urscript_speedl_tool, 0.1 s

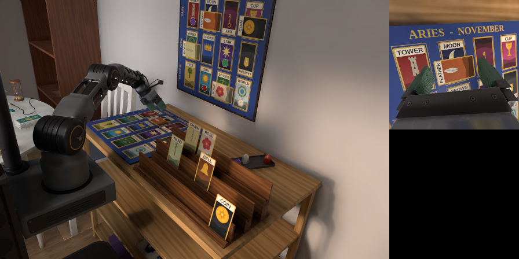R -163 560 1398, 57 81 11, 62 -34 -71, 94. Base. Camera 635, 3 44 90, 100 -6 0

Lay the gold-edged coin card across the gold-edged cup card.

speedl(in_tool([-0.033, 0.085, -0.043, -0.12, -0.10, 0.21]), a=5)
rq_move(93)
set_base([0.000, 0.000, 0.00])
